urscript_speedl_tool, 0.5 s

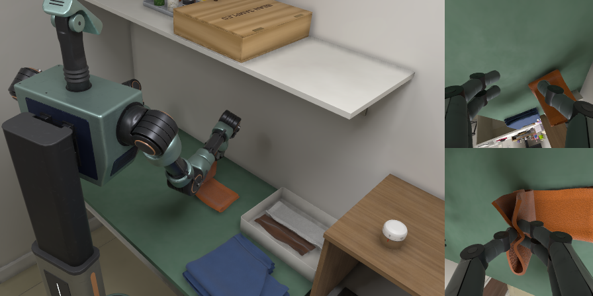R -4 1068 1443, -28 92 29, 63 40 -66, 0, tips 0 -10 146, 12 5 147, -12 6 147. L -278 1092 1607, 39 86 -34, 90 -27 34, 51, tips 0 34 145, 12 -33 147, -12 -34 147. Base. Camera 1243, 2 58 81, 100 -4 0

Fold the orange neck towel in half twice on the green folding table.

speedl(in_tool([0.002, 0.046, 0.021, 0.07, -0.01, 0.00]), a=5) # right
rq_move(255) # right
set_thumb([0.000, 0.000, 0.000]) # right
set_index([0.000, 0.000, 0.000]) # right
set_middle([0.000, 0.000, 0.000]) # right
speedl(in_tool([0.000, 0.000, 0.000, 0.00, 0.00, 0.00]), a=5) # left
rq_move(152) # left
set_thumb([0.000, 0.000, 0.000]) # left
set_index([0.000, 0.000, 0.000]) # left
set_middle([0.000, 0.000, 0.000]) # left
set_base([0.000, 0.000, 0.000])
